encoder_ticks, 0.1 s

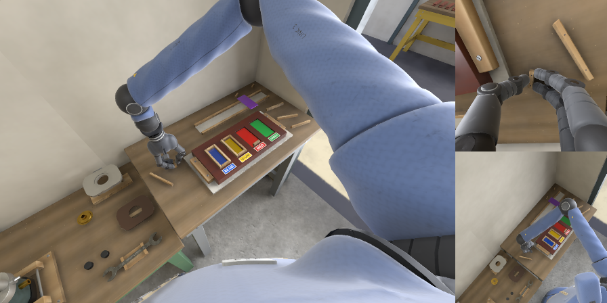R joints 99 1 -121 101 -65 3 90, 649 105 27, 2 -12 -99, -13 98 -12, 5, tips 0 -14 176, 15 14 178, -15 13 178. Torso joints 797. Base. Head -13 53. Camera 130 -19 744, 58 -13 -80, -23 -97 0
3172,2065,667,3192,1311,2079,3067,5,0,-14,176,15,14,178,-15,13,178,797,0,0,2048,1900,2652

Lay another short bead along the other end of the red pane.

3192,2072,684,3206,1296,2095,3073,0,0,-5,172,15,8,176,-15,7,175,797,0,0,2048,1899,2650
